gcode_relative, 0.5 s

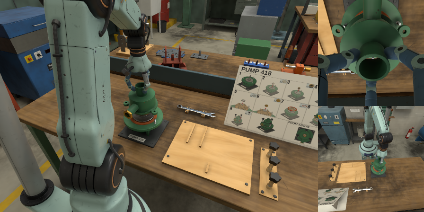R 373 102 233, 1 0 -100, 53 85 0, 40, tips 0 -26 145, 26 15 146, -24 14 146. Base. Camera -199 -261 653, 71 35 -61, 43 -90 -2

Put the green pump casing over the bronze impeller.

G91 G1 X-1.0 Y0.7 Z-12.3 A0.8 B1.6 C2.3 S25.6
M100 (thumb) 0.0 -0.9 0.9
